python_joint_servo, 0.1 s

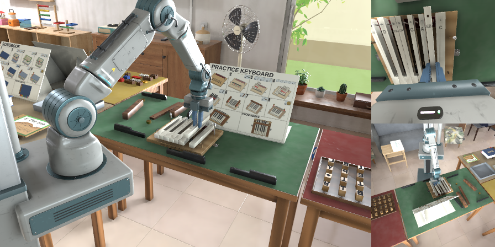R joints -3 46 9 94 -10 41 -7, 607 89 864, -1 0 -100, 40 -92 0, 12. Torso joints 541. Base. Camera -200 -787 1431, 58 69 -43, 77 -64 2
arm.servo_j([-0.053, 0.805, 0.155, 1.635, -0.171, 0.721, -0.122])
arm.gripper.move(0.012)
torso.move(0.541)
base.move(0.000, 0.000, 0.000)

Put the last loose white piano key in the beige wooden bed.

arm.servo_j([-0.054, 0.814, 0.152, 1.636, -0.175, 0.713, -0.123])
arm.gripper.move(0.000)
